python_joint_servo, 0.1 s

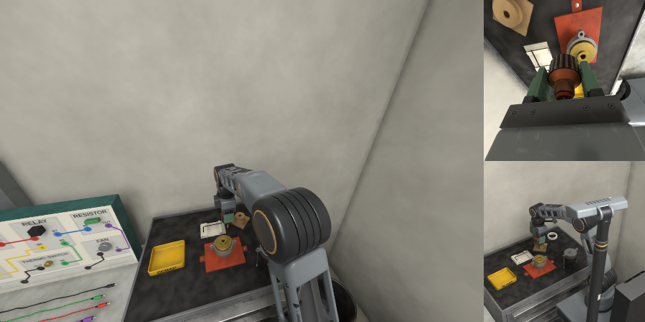R joints -9 19 93 0 68 -80, 513 77 183, -1 0 -100, -100 0 1, 51. Torso joints 575. Base. Camera 29 144 673, 86 -23 -46, -25 -97 0
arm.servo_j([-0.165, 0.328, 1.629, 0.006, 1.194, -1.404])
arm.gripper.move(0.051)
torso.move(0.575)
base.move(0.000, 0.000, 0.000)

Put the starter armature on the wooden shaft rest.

arm.servo_j([-0.090, 0.458, 1.454, 0.004, 1.236, -1.478])
arm.gripper.move(0.041)
